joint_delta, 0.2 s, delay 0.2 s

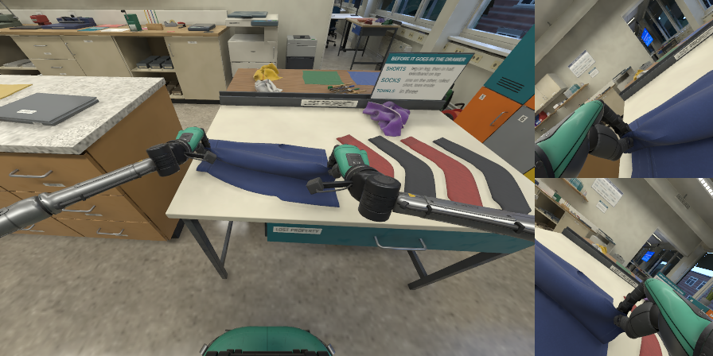R joints 79 66 -89 131 0 -69 91, 548 -187 879, 53 -4 -85, 85 -6 53, 0, tips 17 35 125, 21 49 125, 8 50 126, -12 47 122, -28 49 109. L joints 69 55 -73 98 5 -39 76, 684 217 846, 53 -4 -85, -84 6 -53, 1, tips 16 -35 125, 22 -51 126, 6 -50 126, -13 -47 122, -28 -49 109. Torso joints 188. Base. Head 0 35. Camera 172 0 1233, 69 0 -73, 0 -100 0

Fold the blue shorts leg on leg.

R456488449491385484567500t503539480i497478489m497489494r500500500l500500500 L459500514499426516545499t505460479i497524488m499512493r500500500l500500500 B500500500
